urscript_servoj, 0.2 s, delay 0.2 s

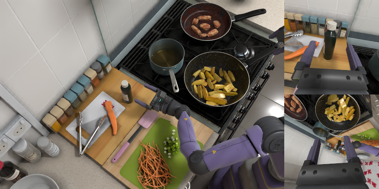R joints 153 12 -122 92 -35 58 147, 344 51 333, 26 32 -91, -96 1 -27, 51. L joints -27 64 15 100 -34 -56 -76, 334 535 147, 62 78 0, 78 -62 -1, 68. Torso joints 437. Camera -220 538 1173, 47 0 -88, -14 -99 -8
servoj([2.6725, 0.2108, -2.1245, 1.6066, -0.6110, 1.0043, 2.5635]) # right
rq_move(65) # right
servoj([-0.4731, 1.1185, 0.2627, 1.7522, -0.6000, -0.9708, -1.3182]) # left
rq_move(0) # left
set_torso([0.437])

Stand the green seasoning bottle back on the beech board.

halt
